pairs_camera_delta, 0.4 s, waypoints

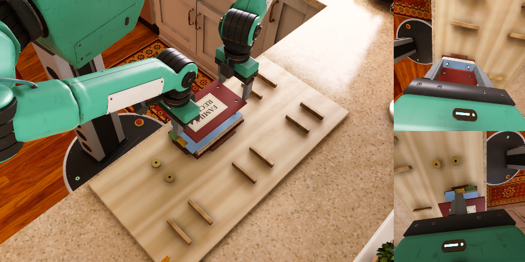R -48 -4 902, -1 60 80, -68 -60 43, 0. L 103 -121 986, 1 57 82, 69 59 -42, 78. Base. Camera 1751, 0 -58 -82

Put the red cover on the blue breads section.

R: position x=+3 y=+1 z=+7 rotation rx=+0.6 ry=+0.5 rz=-0.5 | L: position x=-3 y=+6 z=+4 rotation rx=-0.7 ry=-0.5 rz=+0.2 grip=-1 | base forward=+0 left=+0 turn_left=+0.0
